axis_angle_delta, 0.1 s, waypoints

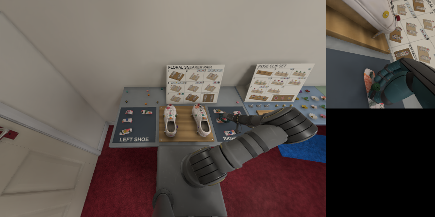R 389 -283 822, 16 -11 -98, 79 61 7, 19, tips 13 24 105, 20 56 105, 5 55 105. Base. Head 0 56. Camera 10 158 1536, 56 0 -83, 0 -100 0

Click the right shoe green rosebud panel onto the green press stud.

position: 0.0 0.0 0.0; rotation: -0.84 -0.29 -0.45 0.1; gripper: 1.3; thumb: -0.1 0.3 0.0; index: 0.0 -0.3 0.0; middle: 0.0 -0.3 0.0
base: 0.1 0.0 0.0
head: -0.5 -0.3
